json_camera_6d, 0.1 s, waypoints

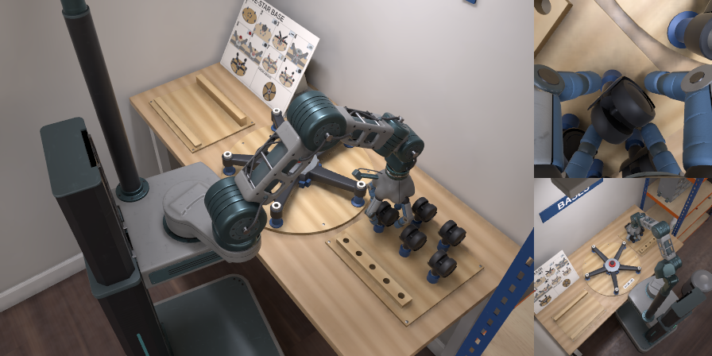R 330 94 1372, 2 68 73, 82 -43 38, 68, tips 0 -43 157, 43 0 158, 0 44 158, -44 0 158. Base. Camera 1130, -1 -68 -73
{"arm": {"position": [0.330, 0.094, 1.372], "rotation": [-0.569, -0.596, 0.566, 0.822, -0.426, 0.377], "gripper": 0.068, "thumb": [0.000, -0.043, 0.157], "index": [0.043, 0.000, 0.158], "middle": [0.000, 0.044, 0.158], "ring": [-0.044, 0.000, 0.158]}, "base": [0.000, 0.000, 0.000]}

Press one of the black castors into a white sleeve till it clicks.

{"arm": {"position": [0.330, 0.094, 1.372], "rotation": [-0.563, -0.598, 0.570, 0.826, -0.423, 0.372], "gripper": 0.061, "thumb": [0.000, -0.038, 0.157], "index": [0.038, 0.000, 0.158], "middle": [0.000, 0.038, 0.158], "ring": [-0.038, 0.000, 0.158]}, "base": [0.000, 0.000, 0.000]}
